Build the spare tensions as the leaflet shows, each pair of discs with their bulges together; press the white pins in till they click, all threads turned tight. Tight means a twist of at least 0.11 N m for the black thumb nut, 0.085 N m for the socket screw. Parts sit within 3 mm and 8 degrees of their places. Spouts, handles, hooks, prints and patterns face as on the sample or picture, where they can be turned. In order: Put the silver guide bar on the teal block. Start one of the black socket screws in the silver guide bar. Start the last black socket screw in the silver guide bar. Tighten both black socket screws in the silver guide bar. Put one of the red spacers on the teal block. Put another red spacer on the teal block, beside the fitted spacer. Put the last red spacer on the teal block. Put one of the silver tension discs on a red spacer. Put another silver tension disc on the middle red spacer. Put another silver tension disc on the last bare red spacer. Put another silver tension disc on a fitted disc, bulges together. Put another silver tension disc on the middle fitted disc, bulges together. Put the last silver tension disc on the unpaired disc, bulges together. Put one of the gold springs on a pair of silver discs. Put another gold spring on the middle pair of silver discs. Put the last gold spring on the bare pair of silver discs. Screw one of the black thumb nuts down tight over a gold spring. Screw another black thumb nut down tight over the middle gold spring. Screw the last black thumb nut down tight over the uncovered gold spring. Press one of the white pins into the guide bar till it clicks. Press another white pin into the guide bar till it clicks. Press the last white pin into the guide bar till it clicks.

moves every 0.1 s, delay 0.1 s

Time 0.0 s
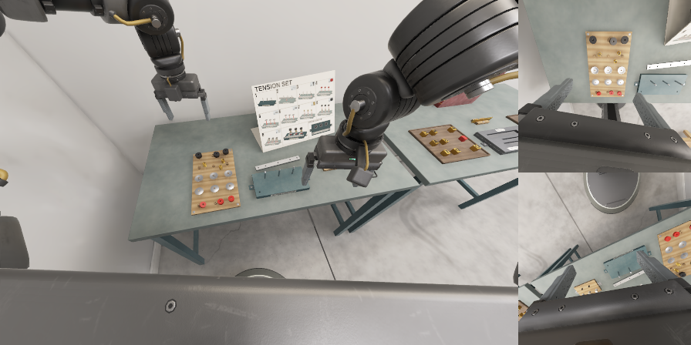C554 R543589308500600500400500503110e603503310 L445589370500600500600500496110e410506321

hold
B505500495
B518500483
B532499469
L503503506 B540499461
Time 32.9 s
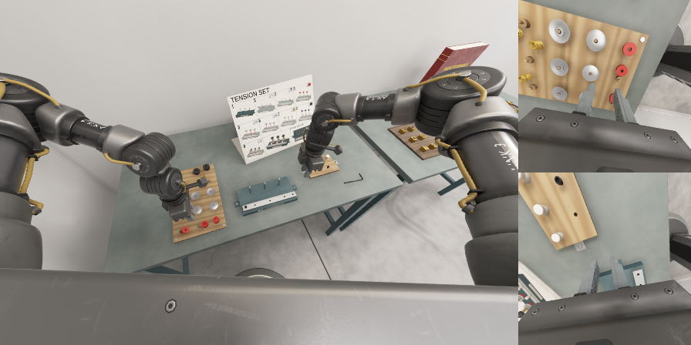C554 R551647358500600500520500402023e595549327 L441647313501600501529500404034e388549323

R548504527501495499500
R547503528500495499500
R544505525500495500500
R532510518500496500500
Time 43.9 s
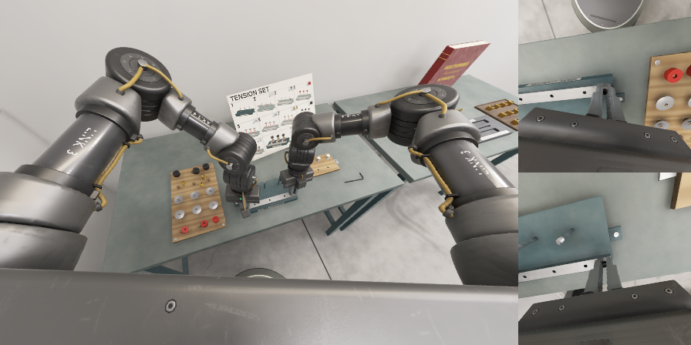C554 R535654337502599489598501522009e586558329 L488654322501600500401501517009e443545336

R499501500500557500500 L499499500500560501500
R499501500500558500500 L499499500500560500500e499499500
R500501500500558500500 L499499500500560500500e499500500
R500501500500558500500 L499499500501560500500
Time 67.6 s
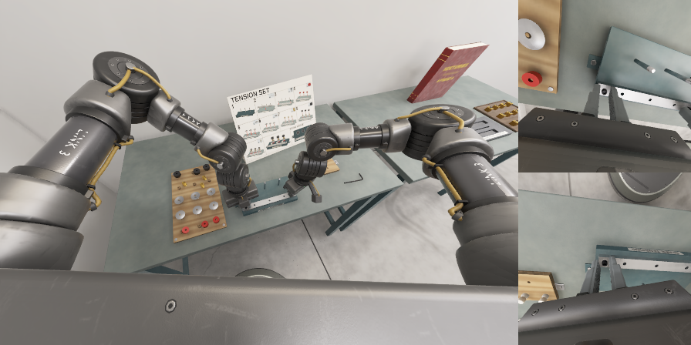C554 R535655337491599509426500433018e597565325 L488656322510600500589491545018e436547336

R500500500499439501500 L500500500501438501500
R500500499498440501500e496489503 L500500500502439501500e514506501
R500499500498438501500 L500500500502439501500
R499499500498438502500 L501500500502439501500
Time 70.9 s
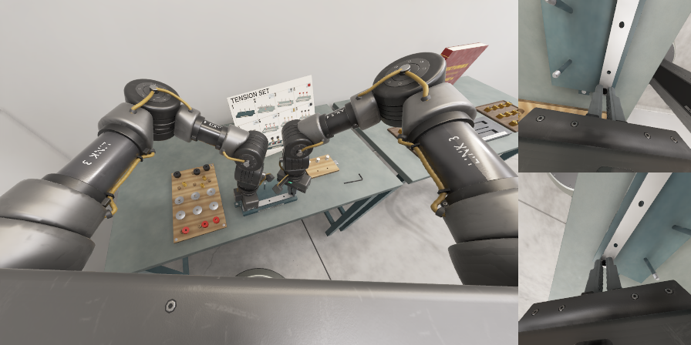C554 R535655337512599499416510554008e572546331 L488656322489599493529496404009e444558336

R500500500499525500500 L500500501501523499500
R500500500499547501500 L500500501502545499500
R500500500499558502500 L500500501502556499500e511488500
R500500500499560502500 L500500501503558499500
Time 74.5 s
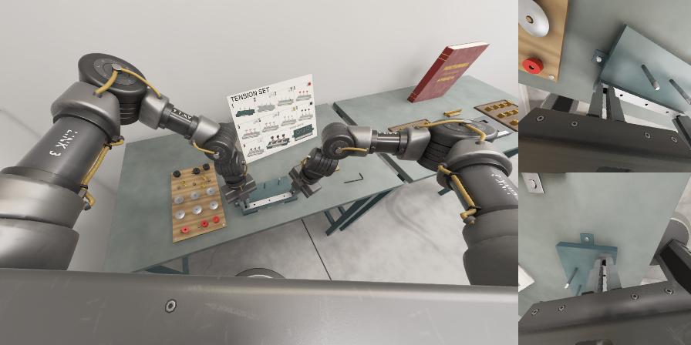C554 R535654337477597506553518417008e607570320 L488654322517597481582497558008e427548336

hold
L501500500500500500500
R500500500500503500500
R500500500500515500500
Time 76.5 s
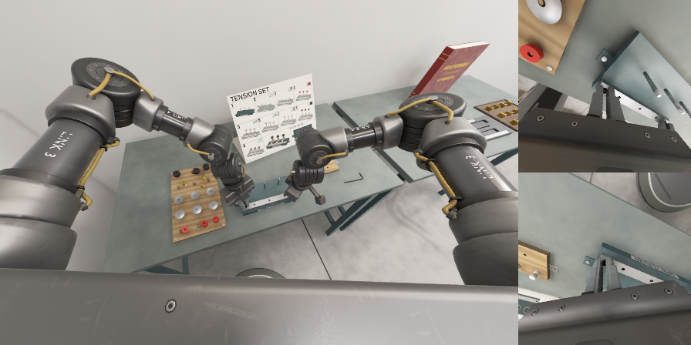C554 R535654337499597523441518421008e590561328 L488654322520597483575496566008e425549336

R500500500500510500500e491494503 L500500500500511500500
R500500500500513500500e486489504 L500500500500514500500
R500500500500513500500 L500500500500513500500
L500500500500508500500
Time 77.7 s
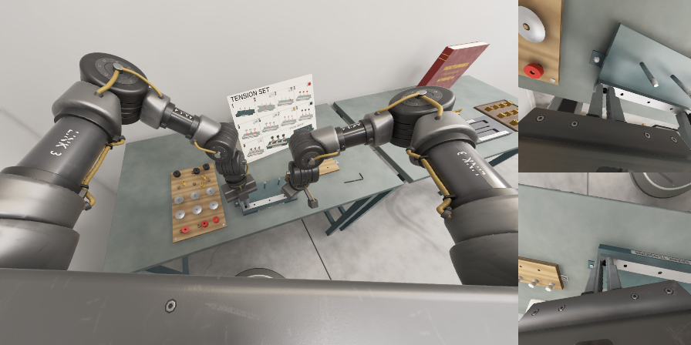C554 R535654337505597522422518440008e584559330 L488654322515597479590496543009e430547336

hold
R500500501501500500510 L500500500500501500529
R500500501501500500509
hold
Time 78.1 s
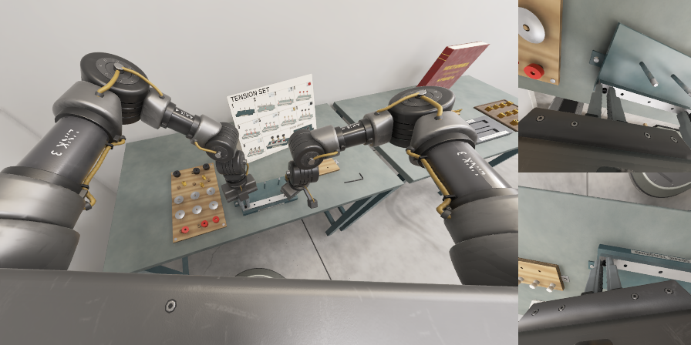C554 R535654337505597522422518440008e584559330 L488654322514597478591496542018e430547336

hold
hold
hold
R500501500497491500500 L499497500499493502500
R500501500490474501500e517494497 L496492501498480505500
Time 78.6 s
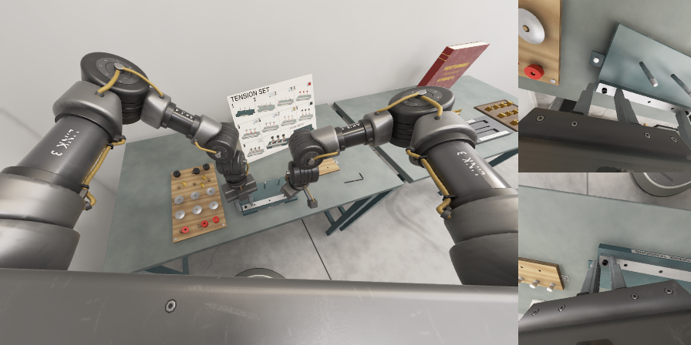C554 R535654337505597522422518440017e584559330 L488654322514597478591496542038e430547336

R500501500486462500500 L493489500497466508500
R500501500485458498500 L491491498496453511500
R499501499488466498500 L489494496496446512500e489501499
R499500500494482499500 L488498495495443512500e490504499
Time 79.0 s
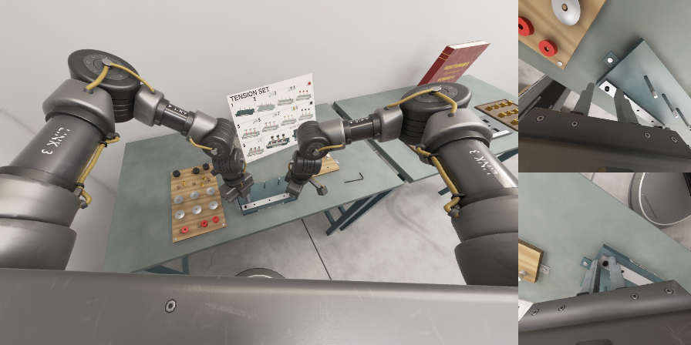C554 R535654337500600506458505410017e588556329 L485650322513597481563507578038e426546336

L488499495496442511500e488505499
L488499495496441511500e488504499
L489497495496442511500
L488498495497442510500
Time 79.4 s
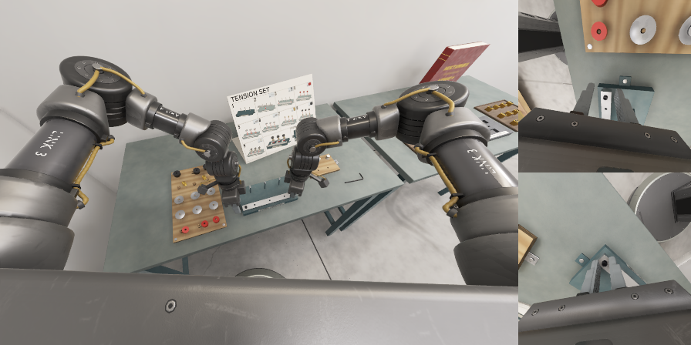C554 R535655337500600500473500404017e588556329 L481650320511598485483517597038e422548335

L488499495498443509500
L487499495498441509500e491503499
Re501500500 L488499494497441508500e494501499
L488498495498441508500
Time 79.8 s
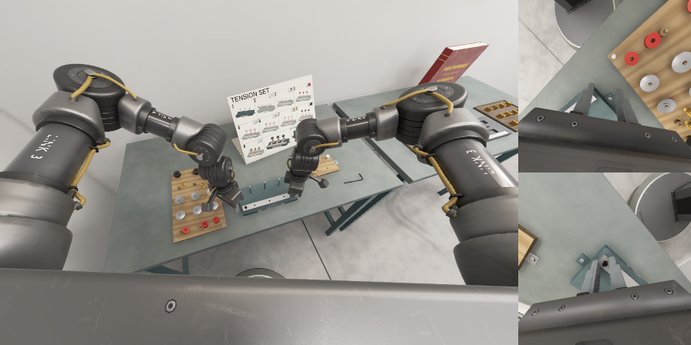C554 R535655337500600501472501404017e588556329 L476650318508599489415512550038e418550334

L489497495499442507500
L488498495499441507500
L488499495499441506500e495502499
L488499495500442505500e496500499
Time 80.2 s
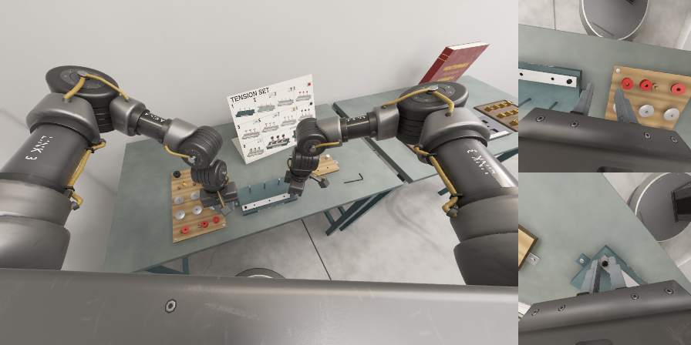C554 R535655337500600501472501404017e587556329 L470649316505600493405503468038e415551334

Re501500500 L488499494501441505500e496499499
L488498494501441504500e497500500
L488498495501441503500e497499500
L488499495501440503500e497499500
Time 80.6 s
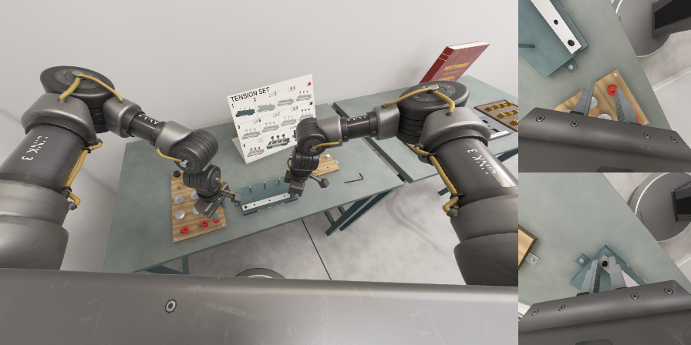C554 R535655337500600501472501404017e588556329 L465648314502600497461499408038e413551333

L490505496501452502500e498504500
L494512497501472501500
L497513498500489500500
L499507500500497500500
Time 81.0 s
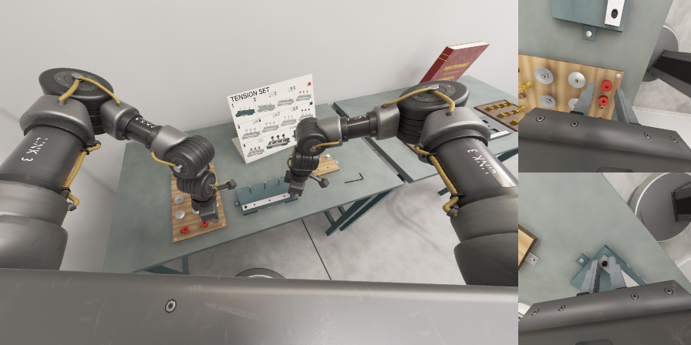C554 R535654337500600501472501404017e588555329 L461650312500600500526500404038e412552333

hold
hold
hold
R500500500500500500483
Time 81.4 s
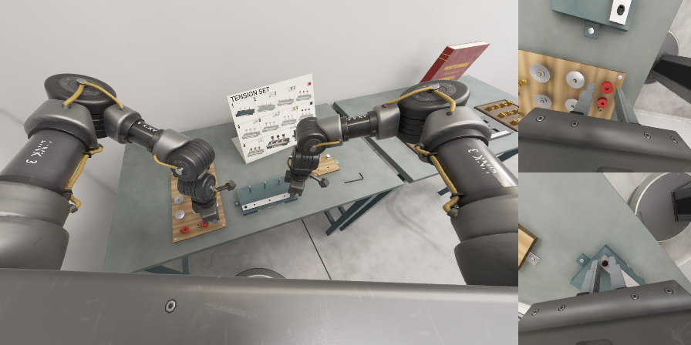C554 R535654337500600501472501404017e588555329 L461652312500600500529500404038e411554333

hold
hold
hold
hold
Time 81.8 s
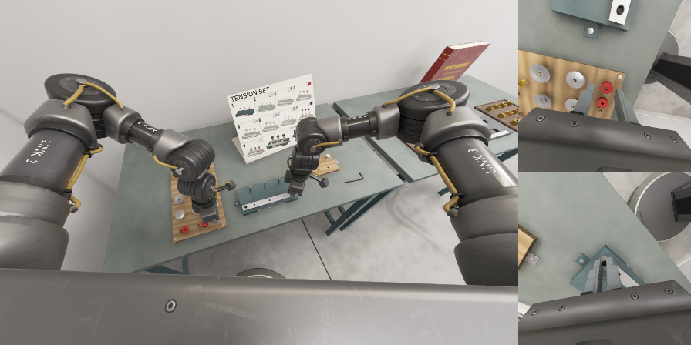C554 R535654337500600501472501404009e588555329 L461652312500600500529500404038e411554333

hold
R500499500500503500500 L500504499
R500499500500509500500 L499511496
R500499500500514500500 L498515495
R500499500500516500500 L499513498
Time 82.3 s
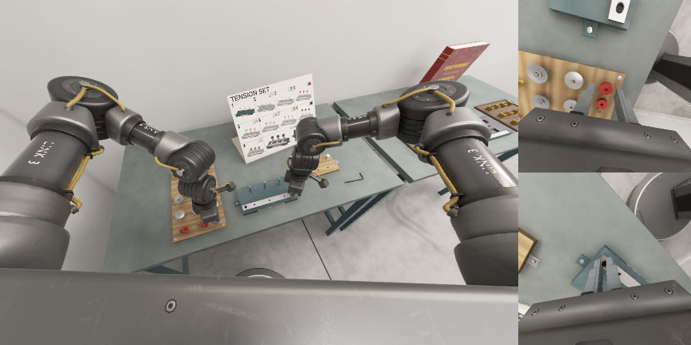C554 R535654337500600500467500406009e588556329 L461654311500600500529500404038e411556333

R500499500500513500500 L500509499
L500504500
hold
hold
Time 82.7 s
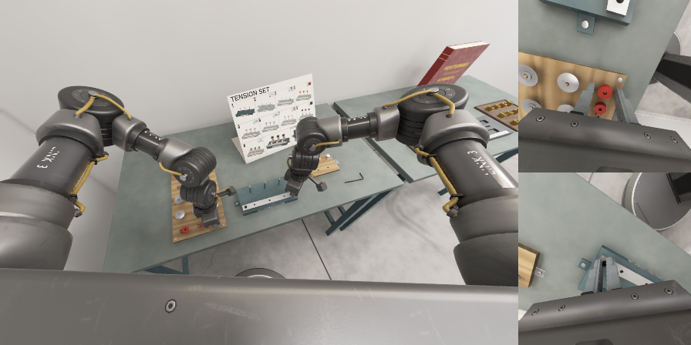C554 R535654337500600500451500413008e588557329 L461658311500600500529500404038e411560333

hold
R500499500500505500500
R500499500500511500500
R500500500500513500500
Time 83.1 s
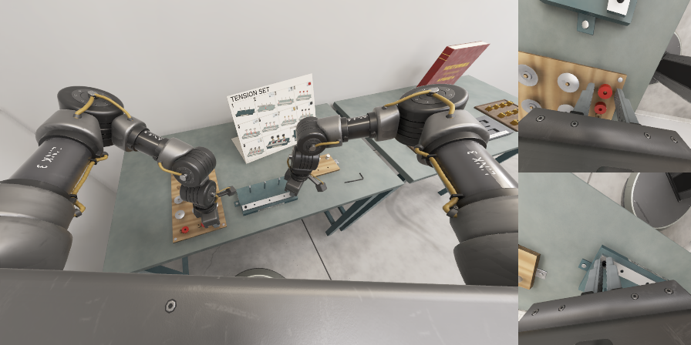C554 R535654337500600500447500415008e588557329 L461658311500600500529500404038e411560333

R500500500500512500500
R500500500500508500500
hold
hold
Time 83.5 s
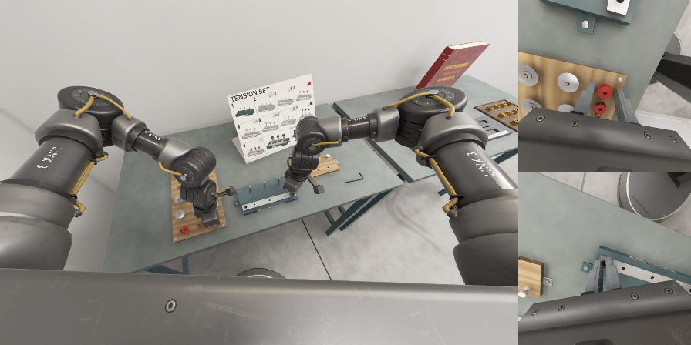C554 R535654337500600500436500423008e589558329 L461658311500600500529500404038e411560333

R500500500500505500500
R500500500500511500500
R500500500500514500500e500499500
R500500500500513500500
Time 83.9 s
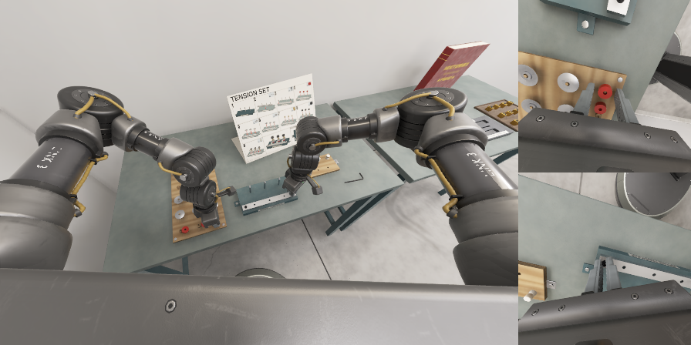C554 R535654337500600500429500430008e589559329 L461658311500600500529500404038e411560333

R500500500500508500500
hold
hold
R500500500500501500521 L500500500500500500463
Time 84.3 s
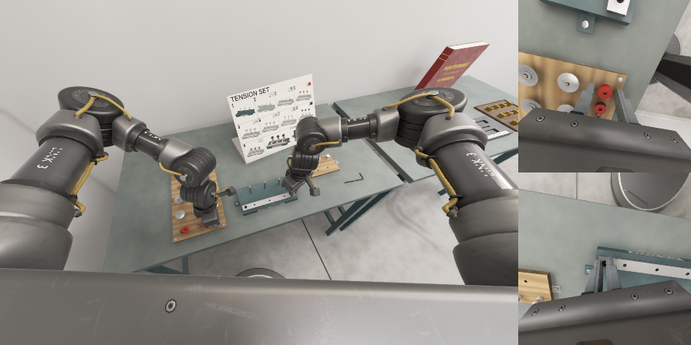C554 R535654337500600500423500437008e589558329 L461658311500600500529500404038e411560333

hold
hold
R500500500
hold
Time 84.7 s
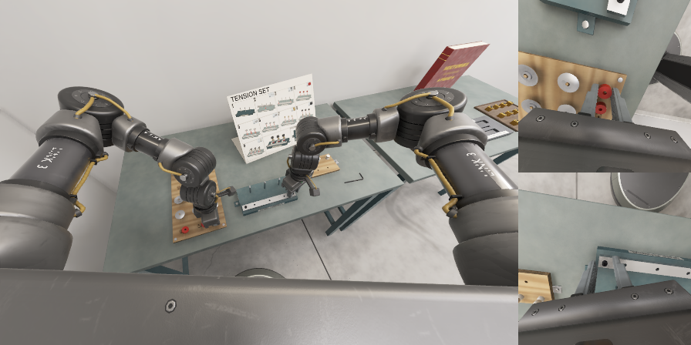C554 R535654337500600500422500437029e589559329 L461658311500600500529500404023e411560332

hold
R501498500500499500500 L501497500
R506489500500496500500 L503486502
R513480502500492500500 L508474505
R527480508501485500500 L522471513
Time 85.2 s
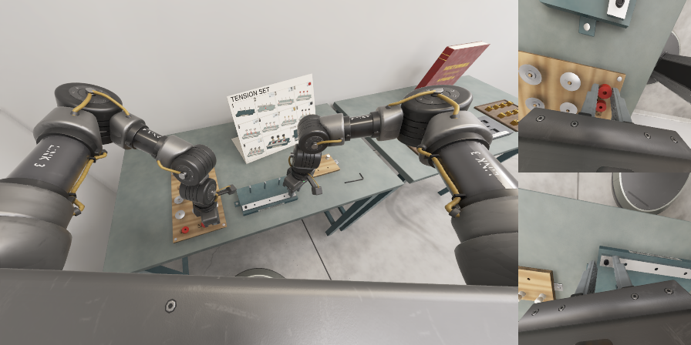C554 R537651337500600500425500434029e590557328 L462654311501600500529500404023e412558333

R539487516500478500500 L536477521
R542494528500475500500 L546484528e539483507
R539497538500475500500 L549490531e543487505
R534499542500475500500 L548493531500500500500
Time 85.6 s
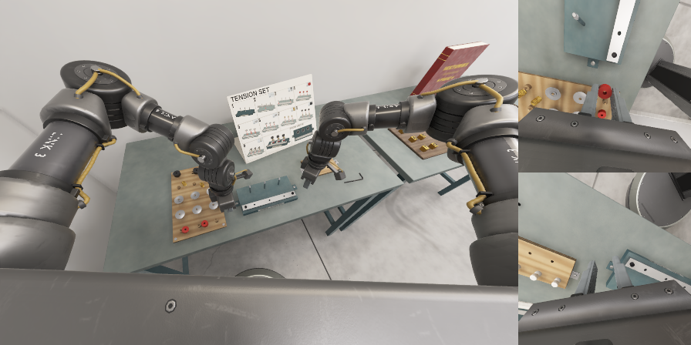C554 R552647346500600500448500414029e600551325 L476646321500600500529500404023e422549335

R531499543500475500500e501492499 L546493530
R530499543500475499500e496491503 L546492529
R532499543501474499500e492494503 L548492530
R532501542501475500500e487498505 L548494530
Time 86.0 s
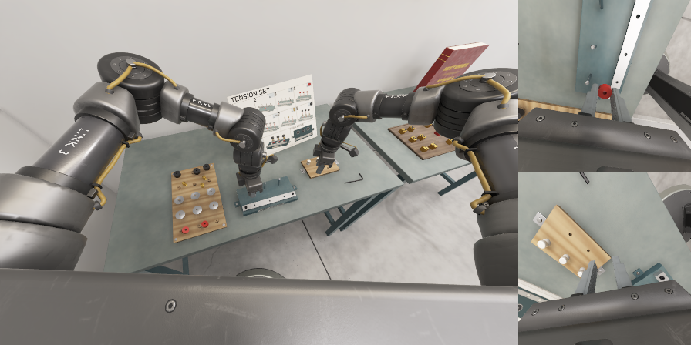C554 R565647364500600500482500402029e602548324 L497643333500600499529500404023e441547336

R532500543500475500500e483502507 L547493530
R531499544500475500500e476511509 L545492529
R529503540501476499500e472521509 L540496525
R520508529501483499500e472522507 L527500518
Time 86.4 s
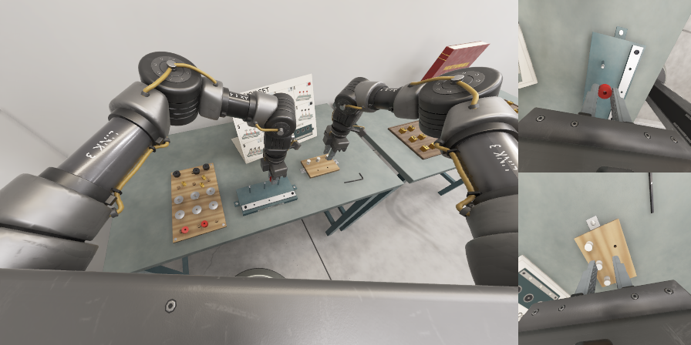C554 R579646382500600499518500402029e595549327 L516640345500600499529499404023e459546333

R510515515501491499500e479524504 L514508508
R502513505e490517502 L503511502
R500505501500499500500 L500508501
L499506500
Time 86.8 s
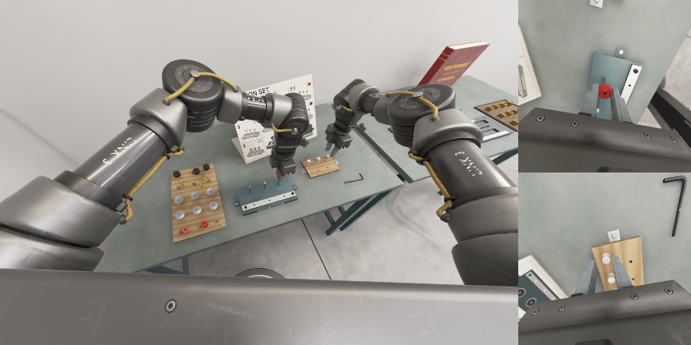C554 R583651388500600500530500404029e586558329 L522642349500600500529500404023e469547330

hold
hold
hold
L499502500
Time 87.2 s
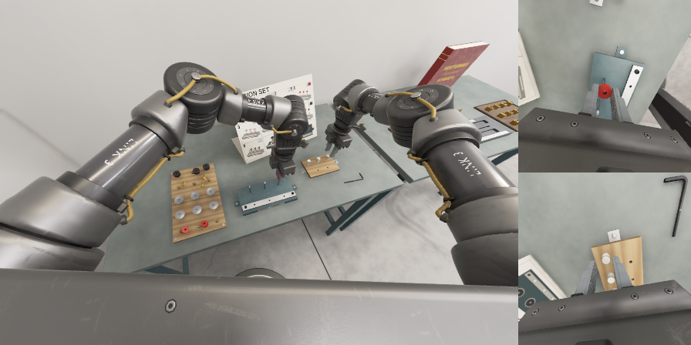C554 R583651388500600500530500405029e586558329 L522643349500600500529500404023e469549330

L499504500
L499505500
L500506500
L500508500
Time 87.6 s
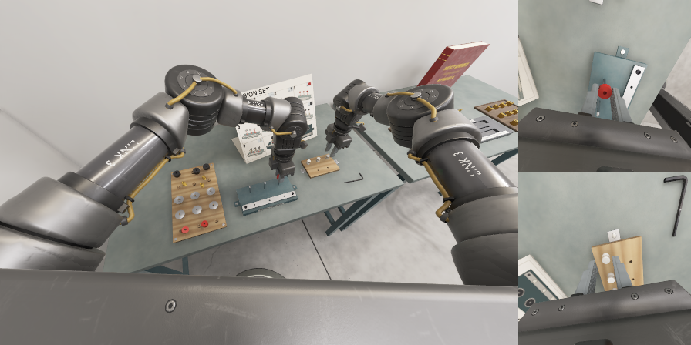C554 R583651388500600500530500405029e586558329 L522645349500600500529500404023e469550330

L500510499
hold
L500502500
hold
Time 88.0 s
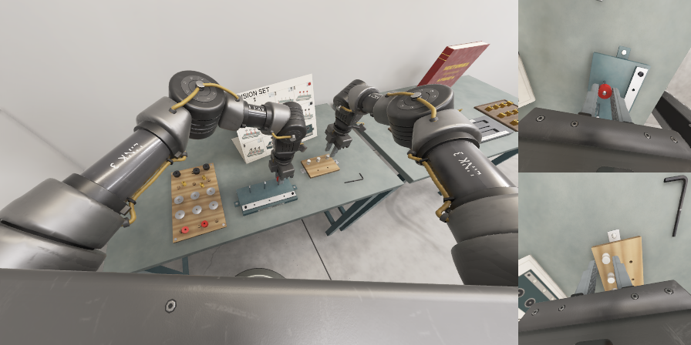C554 R583651388500600500530500405029e586558329 L522648349500600500529500404023e470552330

hold
L500511499
L500521499
L500524500
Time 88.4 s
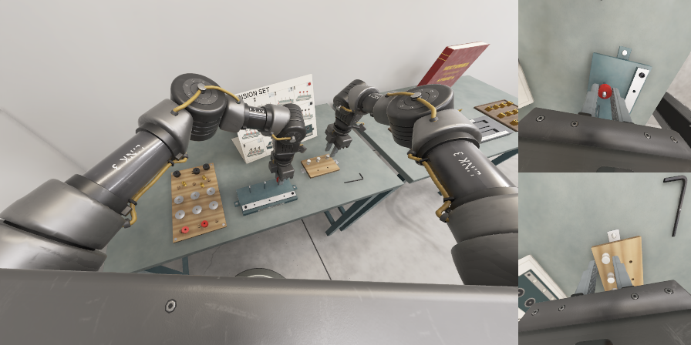C554 R583651388500600500530500405029e586558329 L522651349500600500529500404023e470553330

L500519500
L500511500
hold
hold
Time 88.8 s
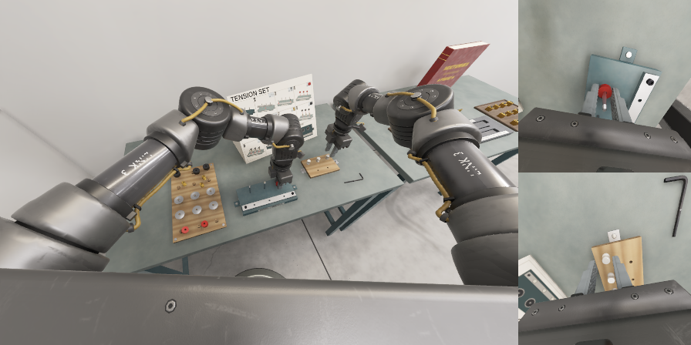C554 R583651388500600500530500405029e586558329 L522658349500600500529500404023e471559329

hold
L500501499500500500514
hold
hold
hold
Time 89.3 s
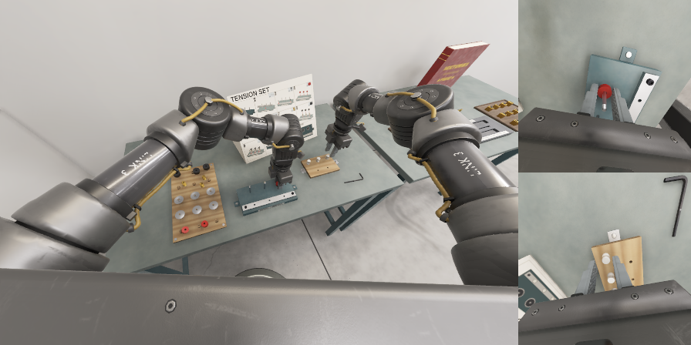C554 R583651388500600500530500405029e586558329 L522658349500600500529500404032e471559329

L500498499
L500486499
L497472499
L487462493
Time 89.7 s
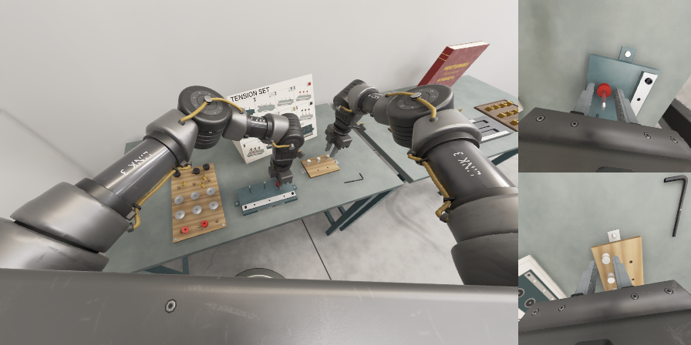C554 R583651388500600500530500405029e586558329 L522656349500600500529500404037e471558329

L475463486e467469510
L463477479e458477511
R499499500 L454493474
L450503471
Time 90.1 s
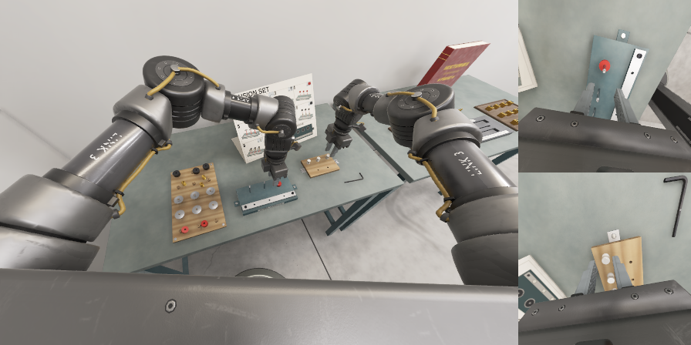C554 R583651388500600500530500405029e586558329 L512642344500600501529501404037e458547334

L449507471
L450507471
L451507470e457503500
L451506471e458501498
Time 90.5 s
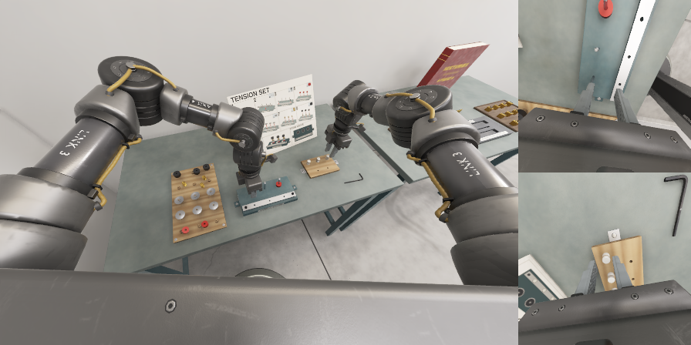C554 R583651388500600500530500405029e586558329 L492644332500600501529500404037e437548336

L451505471e458502496
L451506471e460505494
L450507471499500501500
L451506472
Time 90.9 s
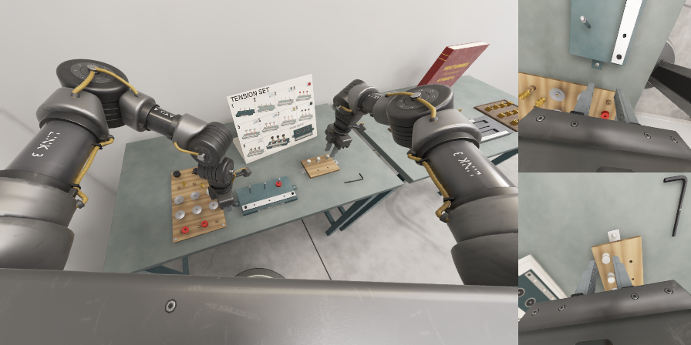C554 R583651388500600500530500405029e586558329 L471646320500600501529501404037e419549335

L454506473
L466513480
L482518489
L493513496
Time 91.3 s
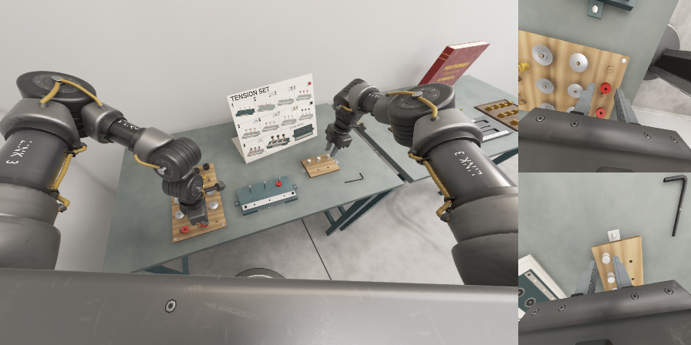C554 R583650388500600500530500405029e586558329 L453650309500600500529500404037e403553330

hold
hold
hold
L500508499
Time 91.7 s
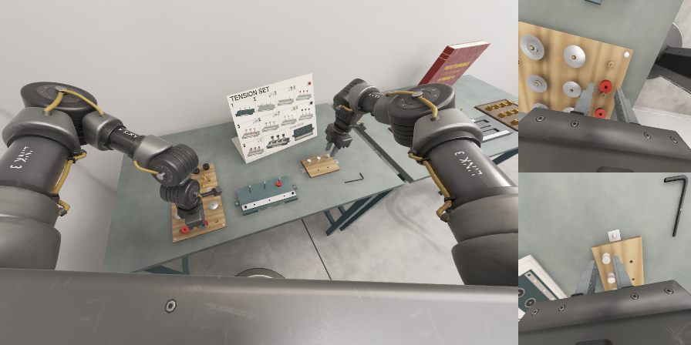C554 R583650388500600500530500405029e586558329 L451653308500600500529500404037e401556329

L500516498
L500517498
L500513500
hold
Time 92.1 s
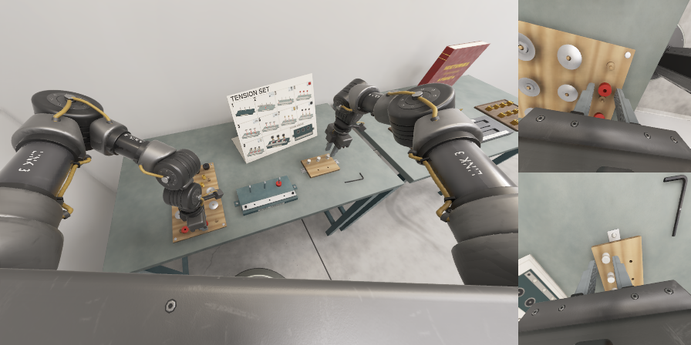C554 R583650388500600500530500405029e586558329 L451658308499600500529500404037e401561329

hold
L500500500501499499500
hold
L500500499500500500500
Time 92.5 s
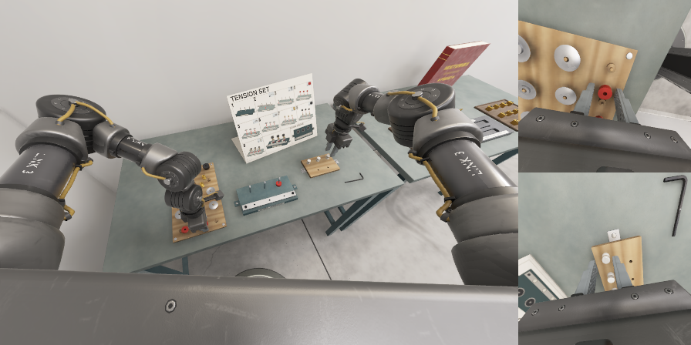C554 R583650388500600500530500405029e586558329 L451659308500600500529500404037e401562329

hold
L500500500500500500463
hold
hold
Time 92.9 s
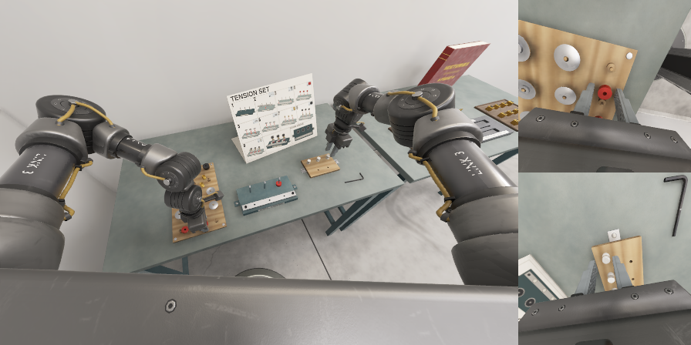C554 R583650388500600500530500405029e586558329 L451659308500600500529500404037e401562329

hold
hold
hold
L500498500
